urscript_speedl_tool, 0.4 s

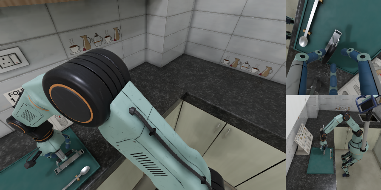R -360 572 250, 0 100 0, -74 0 67, 47, tips 0 -31 147, 27 15 147, -28 16 147. Base. Camera 656, 0 67 75, 100 0 0

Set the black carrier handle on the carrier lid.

speedl(in_tool([0.000, 0.000, 0.000, 0.00, 0.00, 0.00]), a=5)
rq_move(202)
set_thumb([0.000, 0.020, 0.000])
set_index([-0.015, -0.009, 0.000])
set_middle([0.012, -0.007, 0.000])
set_base([0.000, 0.000, 0.000])
